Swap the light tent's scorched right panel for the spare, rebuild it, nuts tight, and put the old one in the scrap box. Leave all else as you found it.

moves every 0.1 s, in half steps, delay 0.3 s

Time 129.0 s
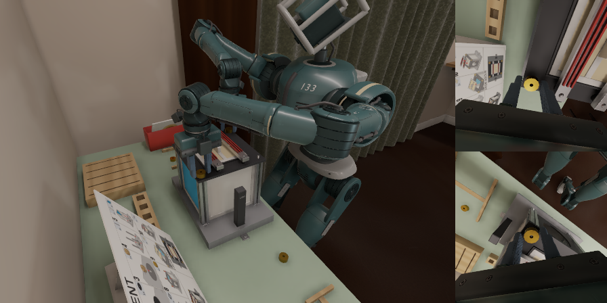C533 R500611455499600500600500510033e475542523 L481612390500600500565500576033e547559354

R500500500502378499500 L500498500500380500500
R500500500502378499500e489524497 L500500500502378499500
R500500500502378499500 L500500500503378501500
R500500500502378499500e491522501 L500500500500378500500e503478505
R500500500502378499500 L500500500500378500500
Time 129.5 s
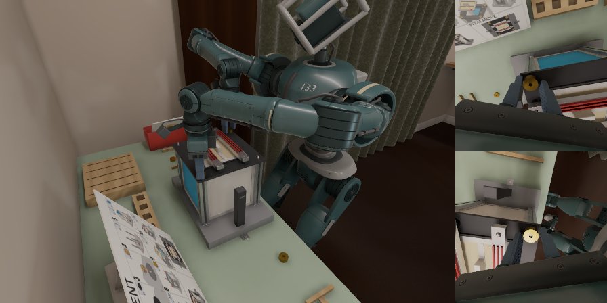C533 R500611455500600500546500589033e472549523 L481612390500600500471500596033e547555355

R500500500502378499500e492522498 L500500500500378500500
R500500500502378499500 L502500499500378500500
R500500500502380499500e492522498 L502500499502380499500
R500500500502384499500 L500500500502384499500
R500500500502404499500 L498500501500404500500
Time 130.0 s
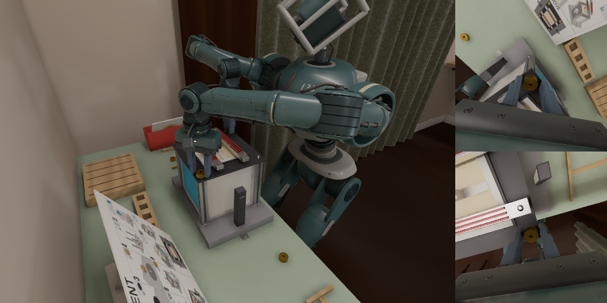C533 R500611455500600500432500573033e470555522 L481612390500600500400500505033e548551357

R500500500500438500487e498506501 L500500500500440500487
R500500500500512500500 L501500502500512500500
R500500500500582500500 L500500500500580500500
R500500500498616501500e506478503 L500500500500616500500e499514494
R500500500498620501500 L499500498500622500500
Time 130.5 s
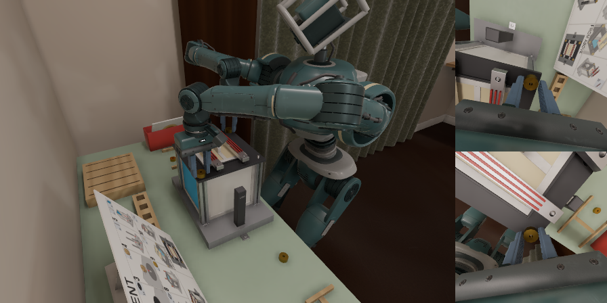C533 R500611455500600500405500531026e468558522 L481612390500600500410500456026e549548358

R500500500498622501500e509474504 L500500500498622501494
R500500500498622501500 L499500498498622501500
R500500500498622501500 L500500500498622501500
R500500500498622501500e511474503 L499500498500622500500
R500500500498622501500 L500500500500620500500
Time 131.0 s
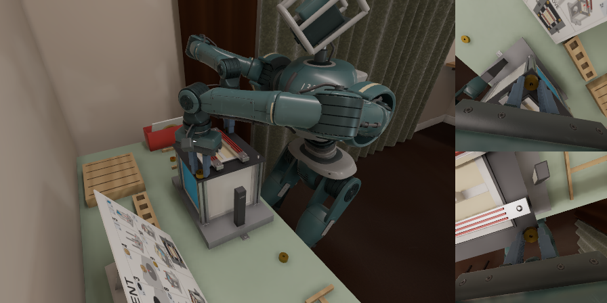C533 R500611455500600501483499599025e470552522 L481612390500600500419500559025e548553356

R500500500498622501500 L500500500498622501500
R500500500497622502500e514472504 L500500500498622501500
R500500500498622504500 L500500500500620500500
R500500500499622503500 L500500500500622500500e499508498
R498500501499620503500 L500500500498622501500
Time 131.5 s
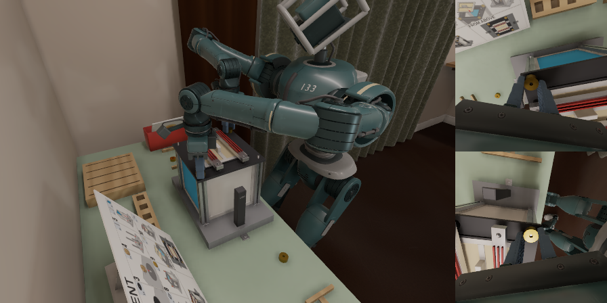C533 R500611455500600500587500549025e473546523 L481612390500600500528500596025e547557355

R498500501499622503500e518468499 L500500500498622501500
R498500501499622503500 L500500500498622501500
R500502500499622503500 L500500500498622501500
R500502500499622503500e522464494 L498500501500622500500
R498502501499620503500 L498498501500620500500
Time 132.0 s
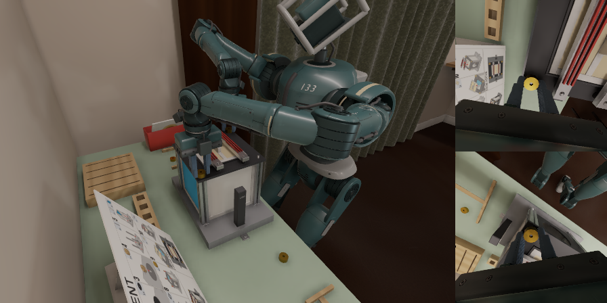C533 R500611454501600500588500452025e477538523 L481612390500600500596500527025e547560354

R499502503499620503500 L500500500500622500500
R501502502499622503500e528464493 L500500500500622500500
R501502502501622502500 L500500500498622501500
R500502500500622500500 L500500500498622501500e500500500
R498502501498614501500 L500500500500614500500
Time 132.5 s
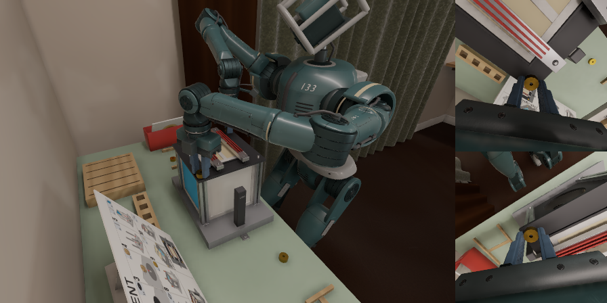C533 R500611454500600500485500401025e484529522 L481612390500600500558500419025e546564353

R498502501499572503500 L500498500500572500500
R499502503501528502500 L500498500500528500500
hold
hold
R500502500
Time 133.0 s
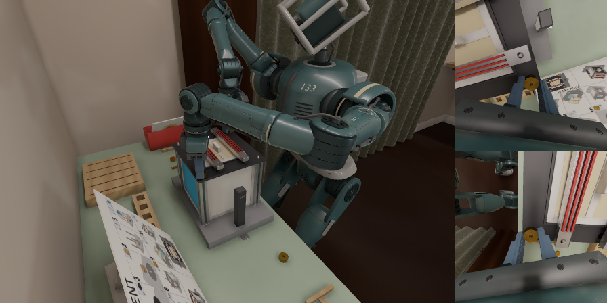C533 R500611454500600500427500431025e490523520 L481612390500600500496500400025e546565353

hold
hold
L500496500
hold
hold
R500500500500500500500
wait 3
R500500500500476500510 L500496500500476500510
R501502502500448500507 L500496500500446500508
R501502502500420500500 L501500502500416500500
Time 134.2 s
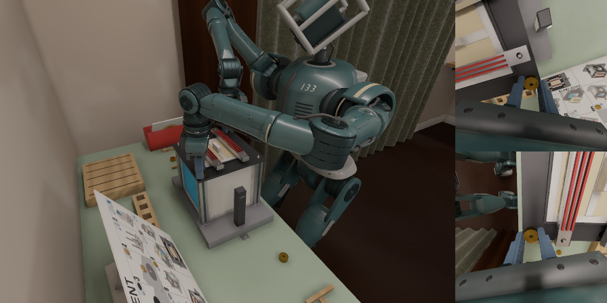C533 R500611454500600501428500430025e490523520 L481612390500600500498500400026e546565353

R500500500501400497500 L501502502500392500500
R499500498501390497500 L500502500500380500500
R499500498502388499500e477530504 L500502500502378499500
R500500500502388499500 L500500500502378499500e502482503
R502498499502388499500 L500500500502380499500
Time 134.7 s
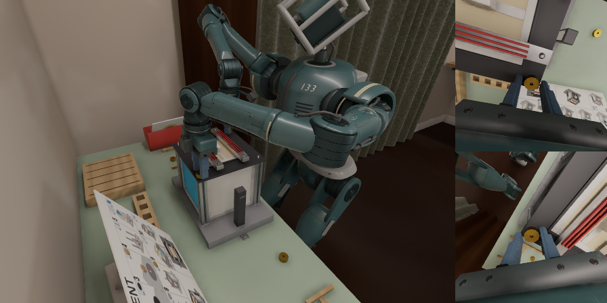C533 R500612454500600500503500400032e483530522 L481612390500600500577500436033e547563353

R500498500502388499500 L500500500500380500500
R500500500502388499500e481528504 L500500500500380500500
R500500500501386497500 L500500500500378500500
R500500500501388497500 L500500500502378499500
R500500500500388500500e487524501 L500500500502378499500
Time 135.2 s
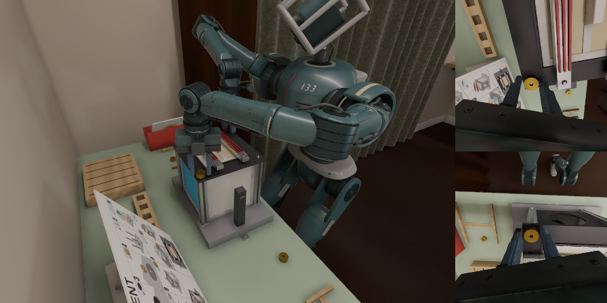C533 R500611454500600501582501443032e478538523 L481612390500600500596500530033e547560354

R499500498500388500500 L500500500500378500500
R502500499502388499500 L500500500500378500500
R500500500502388499500e490522499 L500500500500378500500e505482504
R500500500502388499500 L500500500500380500500
R500500500502388499500 L500500500500380500500
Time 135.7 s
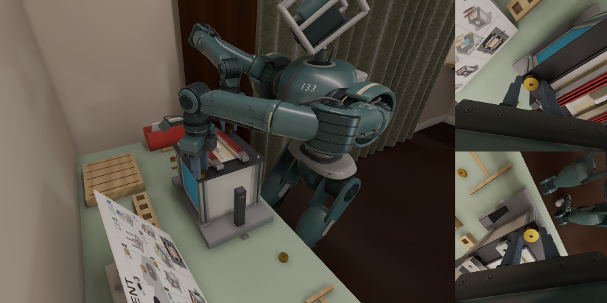C533 R500611454500600500591500541032e473546523 L481612390500600500514500599033e547557355

R500500500502388499500e490522499 L500500500500378500500
R500500500502388499500 L500500500500380500500
R500500500502386499500 L501500502500378500500
R500500500502388499500e494518497 L500500500500378500500e502478508
R499500498502390499500 L500500500500380500500
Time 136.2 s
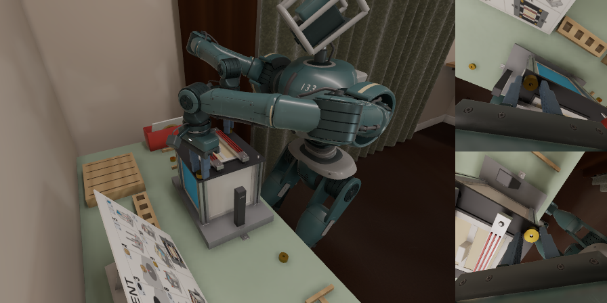C533 R500611455500600500500500600032e471552523 L481612390500600500412500547033e548553356

R500500500502388499500 L500500500502382499500
R500500500502388499500e494520497 L500500500502404499500
R500500500502392499500 L500500500500430500500
R500500500502410499500 L500500500500462500500
R500500500500442500487 L500500500500496500487
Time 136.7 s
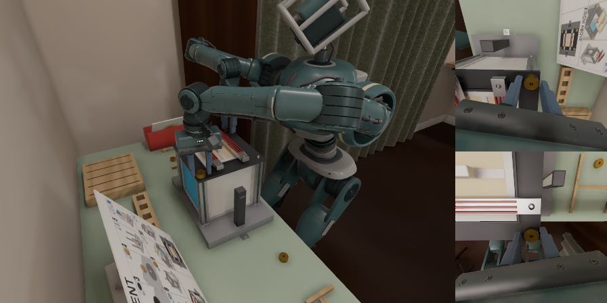C533 R500611455500600500421500561032e469557522 L481612390501600500410501457033e549548358

R500500500500514500500e503492501 L500500500500548500500
R500500500498582501500 L500500500500594500500
R500500500498616501500 L500500500500616500500
R500500500498622501500e508476502 L499500498498622501500e500514493
R500500500498622501500 L499500498498622501494
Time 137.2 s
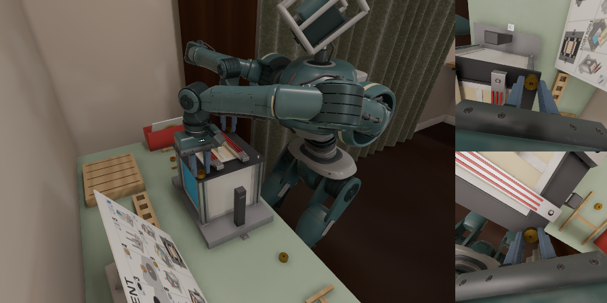C533 R500611455500600500412500547025e469558522 L481612390501600500403501474025e548549358

R500500500498622501500e509474504 L500500500500622500500
R500500500498620501500 L500500500500620500500
R500500500498620501500 L500500500500620500500
R500500500498622501500e511474503 L500500500500622500500
R500500500498620501500 L500500500500620500500
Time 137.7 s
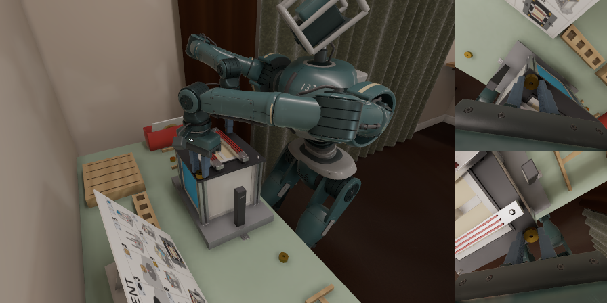C533 R500611455500600501504499600025e471552522 L481612390501600500434500575025e548553356

R500500500497622502500 L500500500500622500500
R500500500498622504500e513472502 L500500500498622501500e500510496
R500500500499622503500 L500500500498622501500
R500500500499620503500e516470500 L500500500500620500500
R499500498498620504500 L500500500500620500500
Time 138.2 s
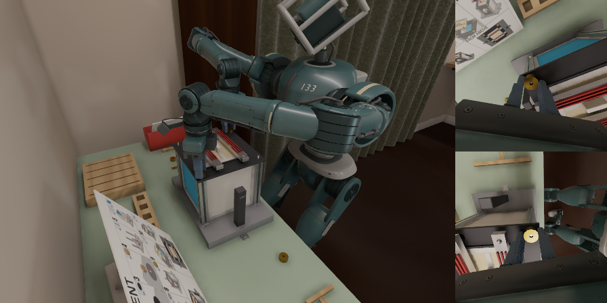C533 R500611455500600501592500540025e473545523 L481612390501600500539500592025e547558354

R500500500498620504500e518468499 L500500500498620501500
R500500500499622503500 L500500500500622500500
R498502501499622503500e521466497 L498500501500622500500
R498502501499624503500 L498500501500622500500
R498502501499622503500 L500500500500622500500e500502500
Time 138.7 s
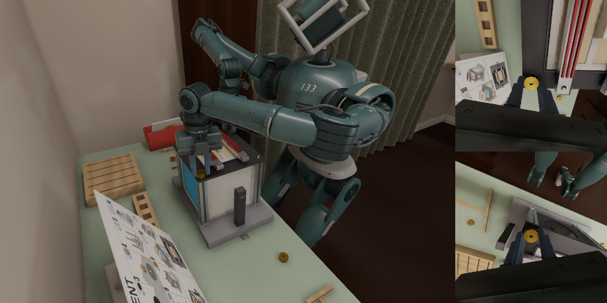C533 R501611454500600500577500436025e478538523 L481612390500600500600500506025e547561354

R500502500498622501500 L500500500500622500500
R501502502498622501500e530462492 L500500500500622500500
R499502503499622503500 L500500500498622501500
R499502503499614503500 L500500500498616501500
R500502500500572500500 L500500500500572500500
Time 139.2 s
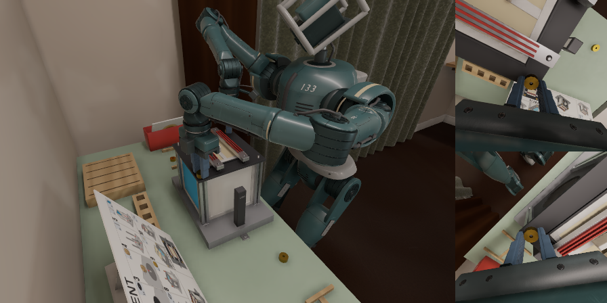C533 R501611454500600500465500406025e484529522 L481612390501600500539500408025e546563354

R500502500500526500500 L500500500500526500500
hold
L500500500
hold
hold
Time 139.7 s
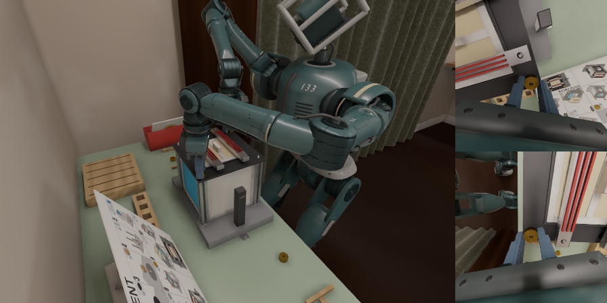C533 R501611454500600500428500430025e489524520 L481612390500600500497500400025e546565353

hold
L499502498
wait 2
L500502500
hold
R498502501500498500510 L500502500500500500510
R498502501500498500508 L500502500500500500508
R500500500
R502498499500500500500
R502500499500474500500 L500500500500474500500
R500500500502426499500 L500500500500428500500
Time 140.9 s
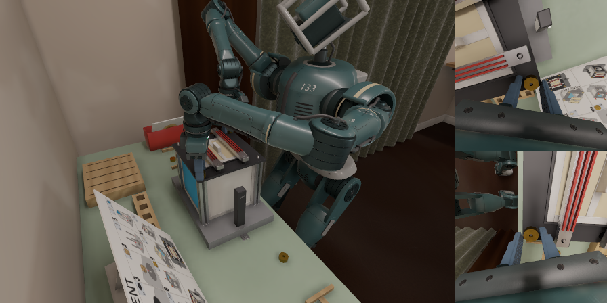C533 R500612455500600500429500430033e489524521 L481613390500600500497500400033e546565353

R500500500502394499500e473532509 L500500500500394500500
R499500498501384497500 L500500500500384500500
R500500500502380499500 L500500500502382499500
R500500500502382499500e475530505 L500500500502382499500e503484501
R500500500502382499500 L500500500500382500500
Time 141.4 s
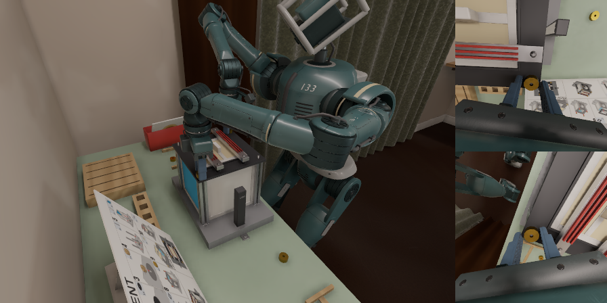C533 R501612454500600500488500401033e483530522 L481613390500600500559500420033e546564353

R500500500501382497500 L500498500500382500500
R500500500501382497500e481530504 L500500500500382500500
R499500498502382499500 L498500501501382502500
R500500500502382499500 L501500502501382502500
R500500500501380497500e485528502 L500500500502382499500
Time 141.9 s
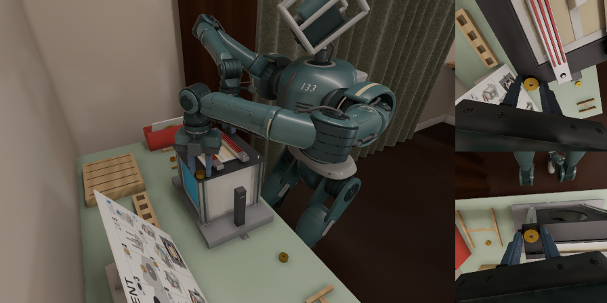C533 R500612455500600500576500435033e477539523 L481612390501600500600499504033e547561354

R500500500501380497500 L500500500502382499500
R500500500500380500500 L500500500500382500500
R500500500500382500500e490524499 L500500500500382500500e503482505
R500500500502382499500 L500500500500380500500
R500500500502382499500 L500500500500382500500
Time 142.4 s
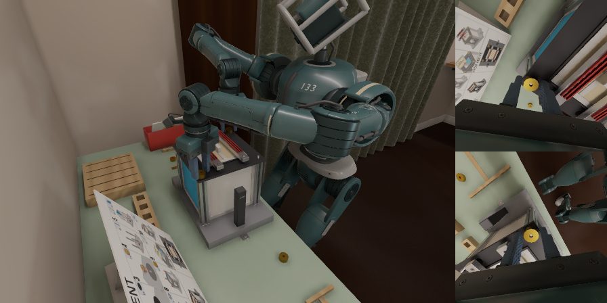C533 R500611455500600500593500537033e473546523 L481612390500600500543500590033e547558354

R499500498502380499500e491522496 L500500500502382499500
R500500500502380499500 L500500500502382499500
R502500499502382499500 L500500500500382500500
R500502500502382499500e494520497 L500502500500382500500e502478508
R500502500502380499500 L500500500500380500500
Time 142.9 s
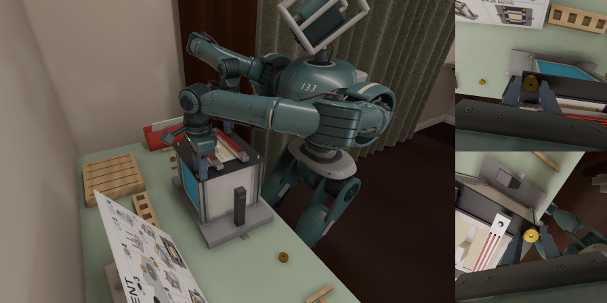C533 R500611455500600500499500600033e470552523 L481612390500600500432500573033e548554355

R500500500502380499500 L500498500500380500500
R500500500502382499500e494520497 L500500500500382500500
R500500500502408499482 L500502500500410500482
R500500500500454500500 L501500502502454499500
hold
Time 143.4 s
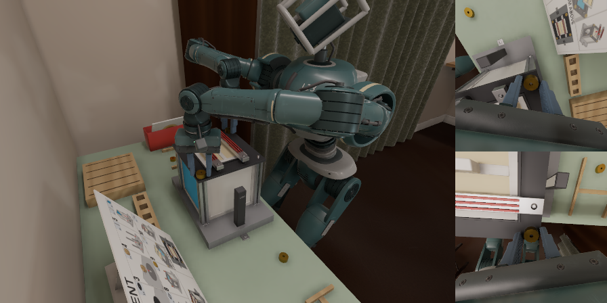C533 R500612455500600500416500554033e468558522 L481612390500600500401500483033e548549358

hold
R500500500500500500500
hold
R500500500500526500500 L500500500500526500500
R500500500500570500500 L500500500500572500500
R500500500498602501500e506480503 L500500500500606500500
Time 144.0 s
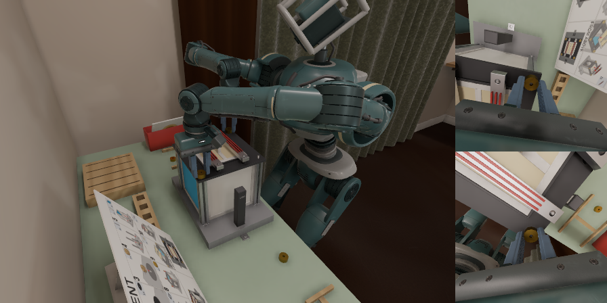C533 R500612455500600500403500526025e468559522 L481613390500600500411500454025e548548358

R500500500498614501500 L499500498498616501500
R500500500498616501500e509474504 L499500498498618501500
R500500500498614501500 L499500498500618500500
R500500500499614503500 L499500498500618500500
R500500500498614501500e510476501 L500500500499618503500e501510495
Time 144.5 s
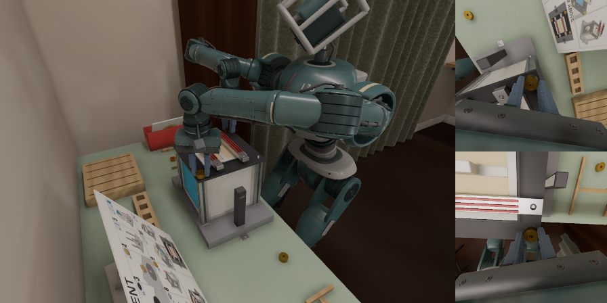C533 R500612455500600500448500585025e470555522 L481613390501600500405501530025e548553356

R500500500498616501500 L500500500499620503500
R500500500498616501500 L500500500498618501500
R500500500498616501500e512476500 L500500500500618500500
R499500498499614503500 L500500500500618500500
R499500498499614503500 L500500500498618501500
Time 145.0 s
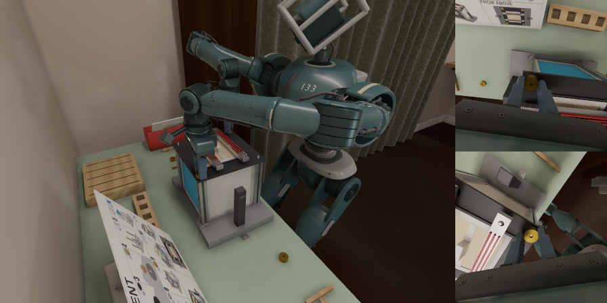C533 R500612455500600501549499587025e472549523 L481613390500600500483500598025e548557355

R500500500498616504500e515470503 L498500501498618501500
R498500501498590504500 L498500501498592501500
R498500501499544503500 L500500500498546501500
hold
R499500498499502503500
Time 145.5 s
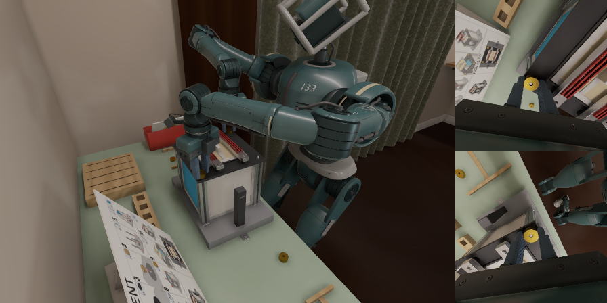C533 R501612455501600500600499496025e475543523 L481613390501600500581499559025e547560354

hold
hold
R498500501501518502500 L497498499500520500500
R498500501499552503500 L497498499500552500500
R498500501499576503500 L500498500499576503500
